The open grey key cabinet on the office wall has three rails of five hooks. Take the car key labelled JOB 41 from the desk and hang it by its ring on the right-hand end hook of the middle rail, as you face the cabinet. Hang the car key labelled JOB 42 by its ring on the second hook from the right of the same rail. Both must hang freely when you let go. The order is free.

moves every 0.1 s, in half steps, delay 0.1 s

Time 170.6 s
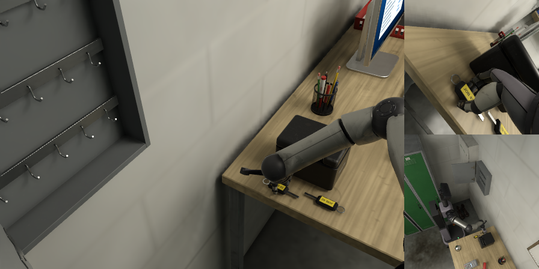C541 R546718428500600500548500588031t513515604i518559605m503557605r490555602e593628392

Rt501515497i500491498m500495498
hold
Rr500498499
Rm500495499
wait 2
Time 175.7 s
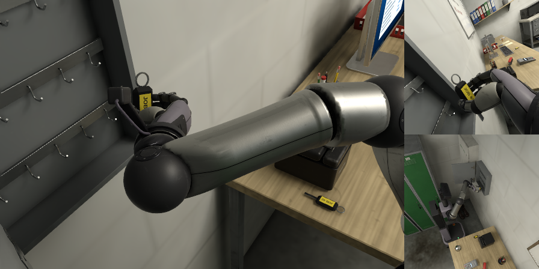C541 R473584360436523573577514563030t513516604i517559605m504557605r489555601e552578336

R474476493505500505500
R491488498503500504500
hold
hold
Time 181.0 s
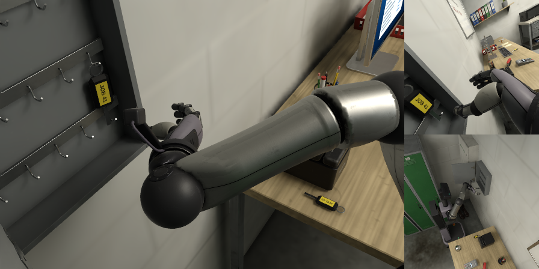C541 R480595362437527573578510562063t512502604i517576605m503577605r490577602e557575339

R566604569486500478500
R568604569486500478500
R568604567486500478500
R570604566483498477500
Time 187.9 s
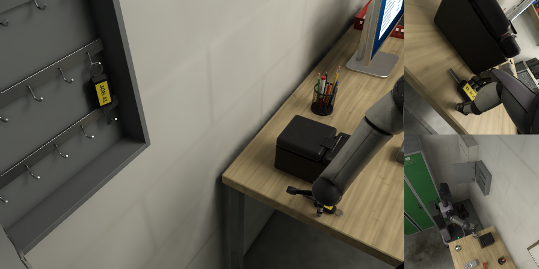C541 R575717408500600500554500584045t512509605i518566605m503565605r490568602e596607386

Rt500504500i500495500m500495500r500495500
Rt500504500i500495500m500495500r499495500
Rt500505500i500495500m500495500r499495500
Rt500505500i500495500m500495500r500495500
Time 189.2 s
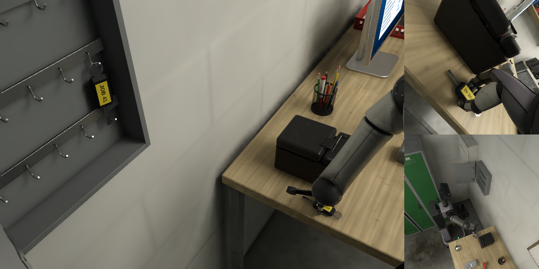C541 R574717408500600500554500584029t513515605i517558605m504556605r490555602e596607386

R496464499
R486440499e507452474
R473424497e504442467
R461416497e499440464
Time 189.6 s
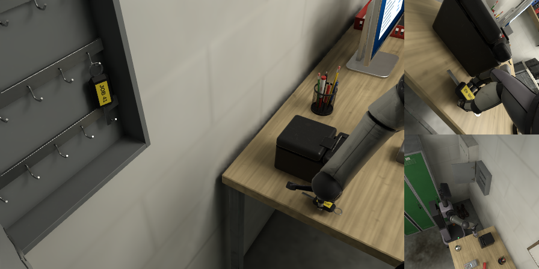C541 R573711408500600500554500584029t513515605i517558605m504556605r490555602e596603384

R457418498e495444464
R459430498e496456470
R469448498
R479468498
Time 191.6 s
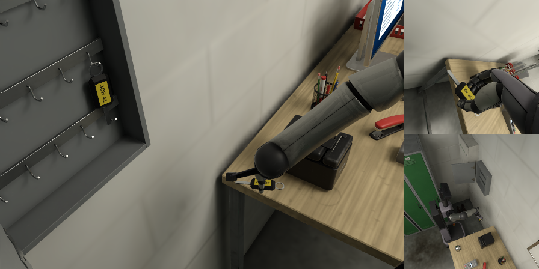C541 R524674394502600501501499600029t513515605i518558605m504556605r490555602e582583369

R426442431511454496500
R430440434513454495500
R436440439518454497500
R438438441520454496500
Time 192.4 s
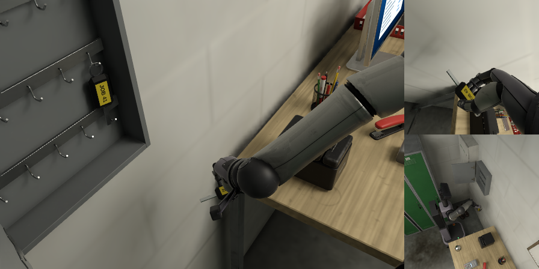C541 R504656377502598520454483587029t513515605i518558605m504556605r490555602e577576358

R457438455526458495500e506514523
R460440459526458495500e505516528
R462440460528460497500e505508513
R464440462528460497500e504506509
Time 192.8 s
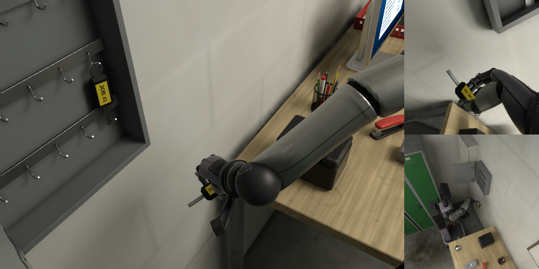C541 R496645369498593536432472568029t513515605i518558605m504556605r490555602e578578361

R467440464530462496500e504506509
R469440465530462496500e503510516
R471442467532462496500e505510515
R472442469532462498500e508504509
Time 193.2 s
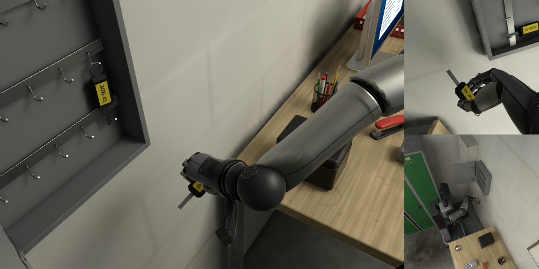C541 R491637365491587548420465549029t513515605i518558605m504556605r490555602e578579362

R474442470532462498500e509502506
R476442470532462498500e510508512
R478442472532462498500e513508514
R479442475532464498500e514506512
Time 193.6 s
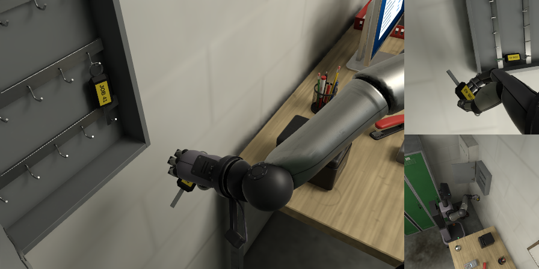C541 R486627360481577560412460524029t513515605i518558605m504556605r490555602e579580363

R481442477534464498500e513510516
R481442477535464500500e514512518
R483444477535464500500e517510515
R484444479535464500500e520504508
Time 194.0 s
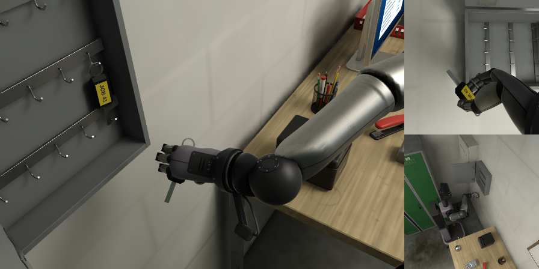C541 R483617357468565569409459497029t513515605i518558605m504556605r490555602e581581366

R484442479535464500500e521502504
R482442479535466500500
R478442480535466502500
R474440482537466501500
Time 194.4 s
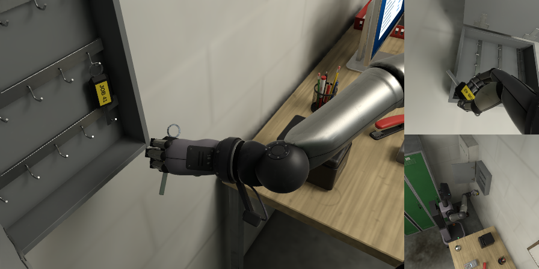C541 R479606354452550573413463468029t513515605i518558605m504556605r490555602e585582367

R470440481537468501500
R466438482539468503500
R458436482539470503500
R450434483540470505500
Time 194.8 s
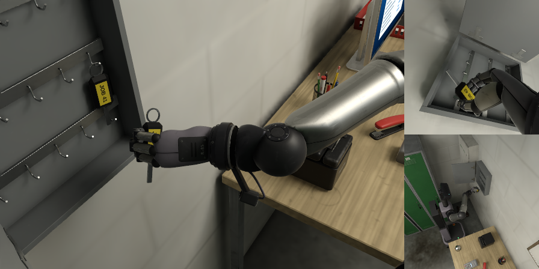C541 R474597351440536572420470449029t513515605i518558605m504556605r490555602e586581366

R442434483538472507500
R435436482538476509500
R438444485532482510500
R445454488526486509500
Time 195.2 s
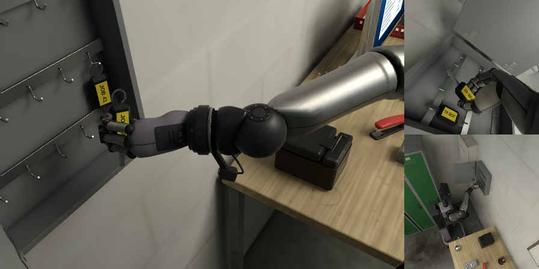C541 R465586349429518568430480432029t513515605i518558605m504556605r490555602e582579363

R464472493
R481486495509496502500
hold
hold
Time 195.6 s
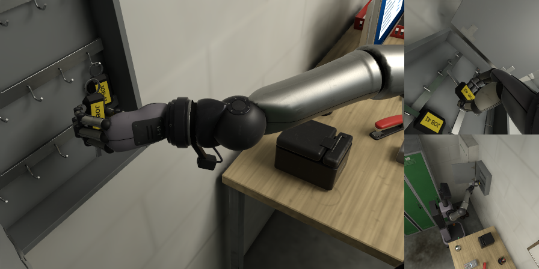C541 R459581348426510566433485427029t513515605i518558605m504556605r490555602e577579361

hold
hold
R485498509500500502500
R472498522
R461502530
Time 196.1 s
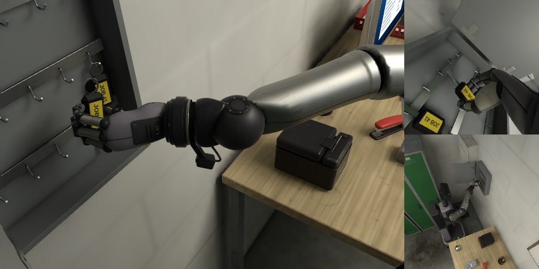C541 R458581349425509566434485427029t513515605i518558605m504556605r490555602e577579361

R459508530e470504493
R464510525e474502493
R469512520e476502492
R475512517e479504498
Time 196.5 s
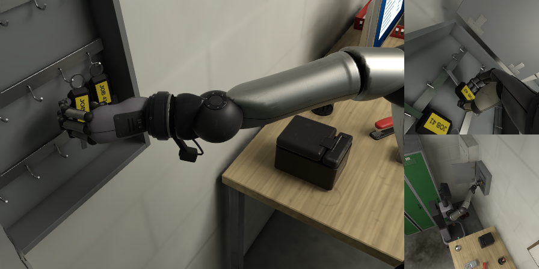C541 R451582354425509566434484427029t513515605i518558605m504556605r490555602e572580361

R480514514e482504499
R483516509
R487514507
R493510503
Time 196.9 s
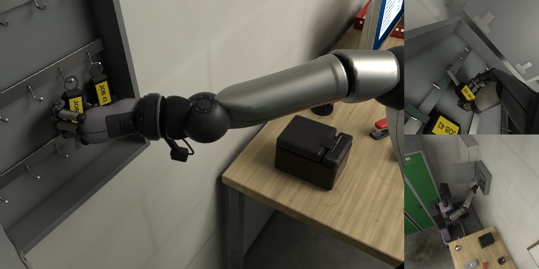C541 R448585356425509566434484427029t513515605i518558605m504556605r490555602e569580361

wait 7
R501498496
hold
hold
Rt499508499i500496499m500498499r500498499
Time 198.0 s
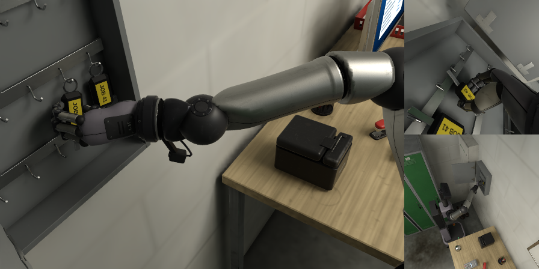C541 R447586357425509566434484427029t513515605i518558605m504556605r490555602e568581361

Rt500499500i500499500m500499500r500499500
Rt500499500i500502500m500502500r500502500
Rt500498500i500503500m500503500r500503500
Rt500497500i500504500m500505500r500505500
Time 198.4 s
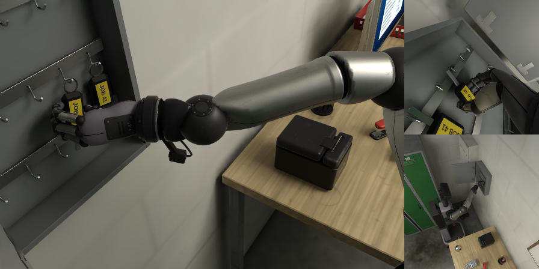C541 R447586357425509566434484427033t513513605i518559605m504557605r490556602e568581361

Rt500495500i500507500m500509500r500510500
R500500498t500497500r500510500
Rt500499500
Rt500501500
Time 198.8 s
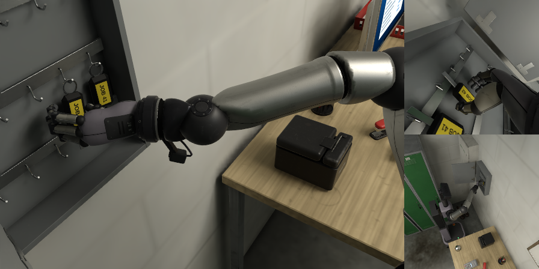C541 R447586357425509566434484427045t513509605i518566605m504566605r490566602e568581361

hold
R508498490
R524498477
R547496460
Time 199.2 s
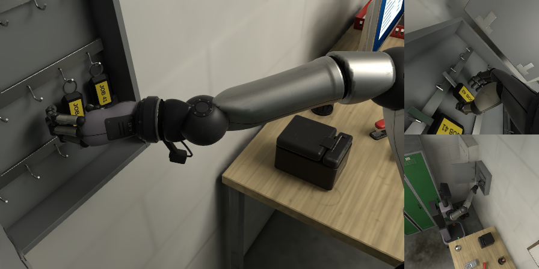C541 R448586356425509566434484427045t513510605i518566605m504567605r490568602e568581361

R568496442e553480492
R584494429t500502500e564478486
R591494424e570476481
R584496427e565478478
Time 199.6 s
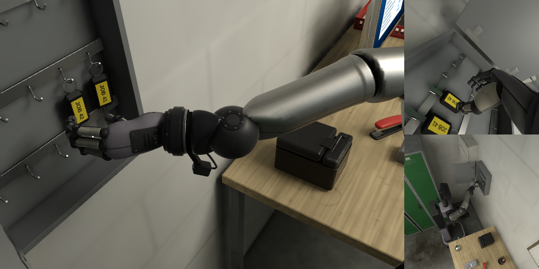C541 R459585347425508566434484427044t513510605i518566605m504567605r490568602e576578360

R570498440e553482478
R549500458e537488483
R526500477e521492490
Re509496494
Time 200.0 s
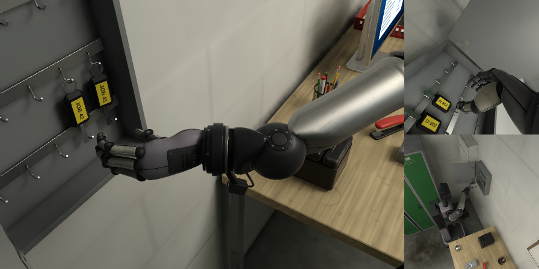C541 R470585338425508566434484427043t513511605i518566605m504567605r490568602e585575357

hold
hold
hold
hold
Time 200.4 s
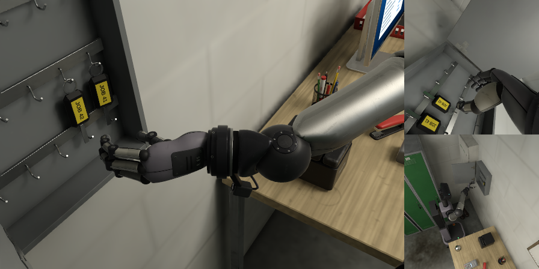C541 R471585338425509566434484427043t513511605i518566605m504567605r490568602e586575356

hold
hold
hold
hold
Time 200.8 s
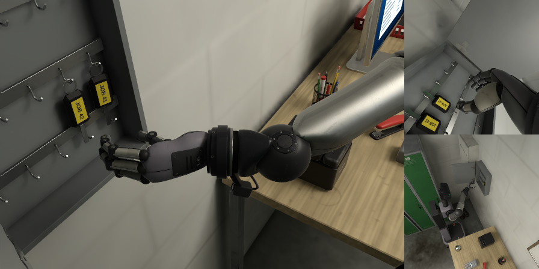C541 R471585338425509566434484427043t513511605i518566605m504567605r490568602e586575356

hold
hold
hold
hold
hold
hold
hold
hold
R500498498
done
